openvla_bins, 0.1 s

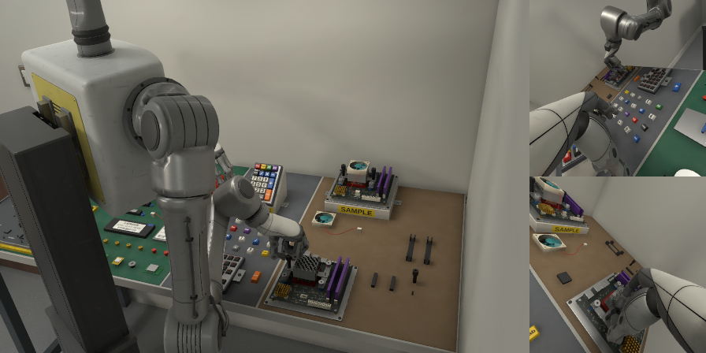R 61 205 1248, 10 86 50, 99 -6 -9, 4, tips 17 36 122, 19 64 123, 7 49 68, -11 47 61. L -162 8 1483, 8 86 51, -76 -28 59, 104, tips 9 10 133, 25 -112 135, 7 -113 135, -11 -113 131. Base. Camera 880, -7 -86 -51

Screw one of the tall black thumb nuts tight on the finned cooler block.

128 128 128 124 90 105 14 128 128 128 128 128 128 128 128 128 128 128 128 128 128 128 128 128 128 255 128 128 128 128 128 128 128 128 128 128 128 128 128 128 128
